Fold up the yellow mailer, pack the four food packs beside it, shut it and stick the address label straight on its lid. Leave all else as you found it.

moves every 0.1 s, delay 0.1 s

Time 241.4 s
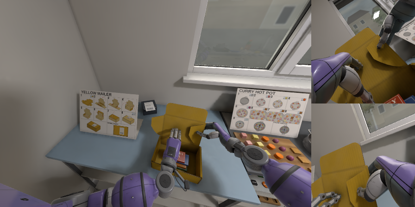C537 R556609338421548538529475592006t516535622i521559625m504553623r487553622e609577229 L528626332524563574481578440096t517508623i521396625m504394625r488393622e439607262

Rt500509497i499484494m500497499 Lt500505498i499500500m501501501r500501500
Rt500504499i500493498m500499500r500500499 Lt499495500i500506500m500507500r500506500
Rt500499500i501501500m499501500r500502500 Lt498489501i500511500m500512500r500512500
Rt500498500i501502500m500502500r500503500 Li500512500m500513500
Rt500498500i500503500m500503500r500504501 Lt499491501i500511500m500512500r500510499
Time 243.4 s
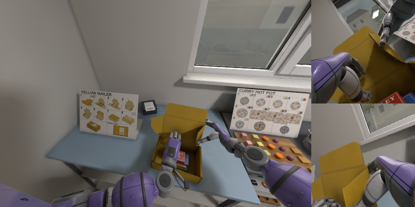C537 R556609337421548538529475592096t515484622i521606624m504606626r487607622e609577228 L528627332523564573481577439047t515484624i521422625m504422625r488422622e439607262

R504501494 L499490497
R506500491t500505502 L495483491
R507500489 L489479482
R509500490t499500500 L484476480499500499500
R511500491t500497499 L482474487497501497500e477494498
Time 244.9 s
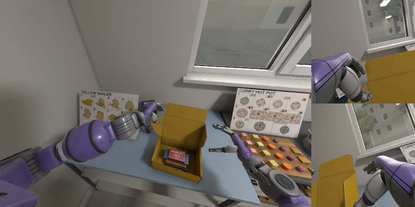C537 R568606324431541559537450578096t515487623i521606624m504606626r487607622e596593205 L505589348555577532485547413047t515484624i521422625m504422625r488422622e407580281

R479490496507513489500 L493487535485511495500
R478490497506512488500 L495492536486512495500
R478491497504512487500 L497499536487512494500
R478493497502511486500e517489509 L497508535488511494500e518493518
R478498498500511485500e508496512 L498519530489511492500e525513513
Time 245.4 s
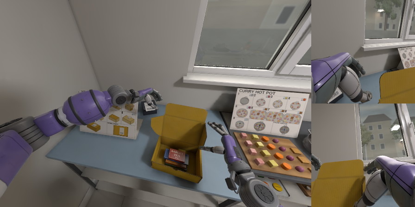C537 R557601323456546577540433562096t515487623i521606624m504606626r487607622e593595201 L503584365566575499469526409047t515484624i521422625m504422625r488422622e406561293

R478502500499510485500e497505514 L499534520491510488500
R477505501498509484500e490511515 L498545511493507486500
R478509502498508483500 L497551498495503486500
R477514504497508482500 L496551489496500486500
R478519505496507483500 L496539487498499489500
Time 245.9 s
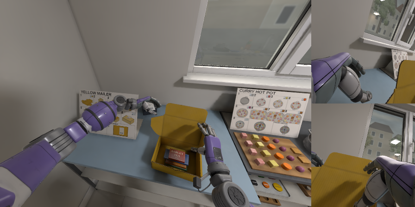C537 R546604323486557581529424558096t515487623i521606624m504606626r487607622e591597207 L502604370580556480463521410047t515484624i521422625m504422625r488422622e419575294

R482518505496506487500 L497526490499499494500
R491509503498503493500 L499512495500499497500
L500503499
hold
R497506501498502498500
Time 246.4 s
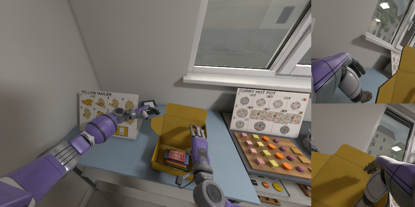C537 R541609325501561579520422559096t515487623i521606624m504606626r487607622e582603213 L501613367585548481466524409047t515484624i521422625m504422625r488422622e423585288

R489516504495507493500
R485522506494510490500 L500500500
R487521506494511492500
R492519506496508495500
R498517507498504498500
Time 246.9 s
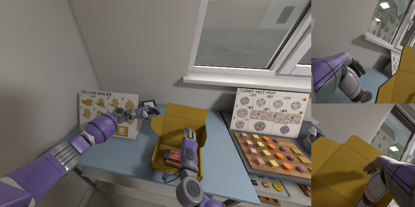C537 R536619327520566572520425563096t515487623i521606624m504606626r487607622e571608217 L501613367585549481466524409047t515484624i521422625m504422625r488422622e423585288

R501516507
R502514505500500500500
R501513503
R501512502
R501513501
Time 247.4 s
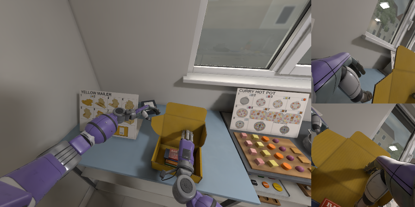C537 R536625330522566572520425563096t514489623i521606624m504607625r487607622e567609220 L501613367585549481466524409047t515484624i521422625m504422625r488422622e423585288

hold
Rt502494498
Rt503491498
Rt503490497
Rt503489497m500499500
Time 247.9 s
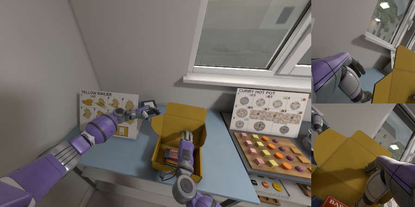C537 R536626330521568571521426564096t514494625i521606624m504607625r487607622e567609220 L501613367585549481466524409047t515484624i521422625m504422625r488422622e424585289

Rt503487496
Rt504486496 L501500503
Rt504485495
Rt504484495
Rt504484494
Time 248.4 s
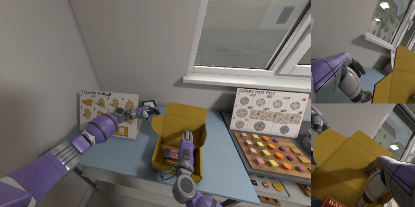C537 R536626330521567571520426564096t514493625i521606624m504606625r487607622e567609220 L501613368585549481466524409047t515484624i521422625m504422625r488422622e424585289

Rt504483494
Rt504482494
R501508502t505482493
R501507502t505481493m500501500
R501506502t505481492m500502499 L498499498501500499500
R501507501 L495497492503499499500
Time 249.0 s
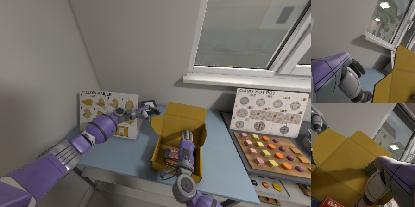C537 R536626330522567571520426564096t515491624i521606624m504605625r487607622e567609220 L501613368585549481466524409047t515484624i521422625m504422625r488422622e424585289

Rt504482492m500503499 L494495486503498499500
Rt504482492 L495493482
Rm500503500 L499493480500499500500e479497487
L504494480500499500500e481495489
L509495481500498499500t501501500
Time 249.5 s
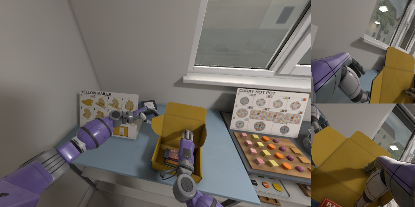C537 R537625330522567571520425564096t516489623i521606624m504605625r487607622e567609220 L499610360586549484468527409046t514483624i521422625m504422625r488422622e415586282

Rt503482492 L513496482t502502500
L517497485500499500500
Rt503481491m500504500 L521499488499499500500t504503500
L523501493
L523501497t504504501
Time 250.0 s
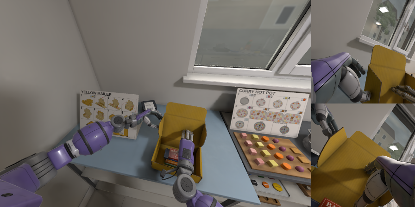C537 R537625330522566571520425563096t515489623i521606624m504606625r487607622e567609220 L506608351587548487471527408045t513482624i521422625m504422625r488422622e410584279

L525502499500500500500
Rm499504500 L523503502i500502501
L516503502t501496500i500501500r500504500
Rt503481492 Lt500491499i500503500m500502500r500505500
Rm500502500
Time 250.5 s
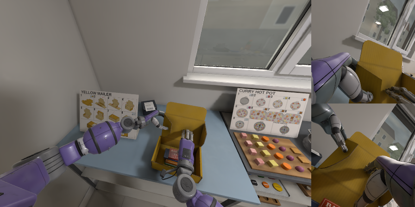C537 R537625330522566571520425563096t515488623i521606624m504608626r487607622e567609220 L516609351587548487471527408050t516486625i521422626m504422625r488423622e415584284

Rm500501500 Lt500492499i500503500
Li500504500m500501500r500501500
Rt503482492m500500499 Lm500501500
hold
Rt503483493m500499500 Lt500494500i501504500m500502500r500502500
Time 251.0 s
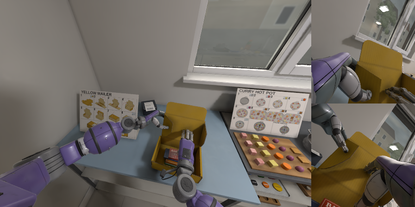C537 R537625330522567571520425563096t515487623i521606624m504608625r487607622e567609220 L517609351587548487472527408042t515481624i520425625m504424625r488427622e416585284

Lt500493500
Rt503484493m501499500 Lt500493499m500502500r500502500
Rm501498500
Rt503485493
Lt500495499i500504499m500502500r500503500
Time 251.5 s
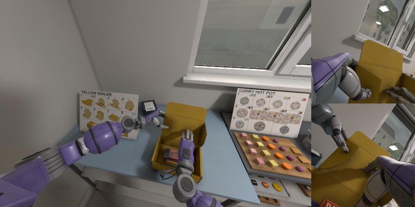C537 R537625330522567571520425563096t516488623i521606624m504607625r487607622e567609220 L517609351587548487472527408036t515478624i521427625m504427625r488429622e416585284

Rt503485494
Rm500499501
Lt500495500i500502500m500501500
hold
Rt502485494 Lt501494499i500502500m500501500
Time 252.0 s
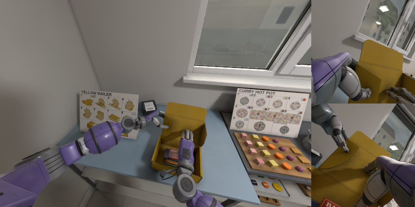C537 R537625330522567571520425564096t516488623i521606624m504607625r487607622e567609220 L517609351587548487472527408033t515477624i521429624m504429625r488432622e416585284

Rm499499500 Li500503500m500502500r499501500
hold
Li500503500r500502500
Rt502486494 Lt500495500i500503500
hold
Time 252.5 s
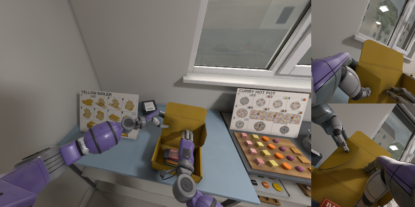C537 R536625330522567571520425564096t515488623i521606624m504606625r487607622e567609220 L517609351587548487472527408029t516475624i521431625m504431625r487433622e416584284

Lt500493499i500504500m500501500
Rt502486494 Lt500492498i500505499m500503500r500501500
Lt500490498i500506499r500502500
Lt500490498i500506499m500503500
Rm500500501 Lt500491498i500506499m500502499
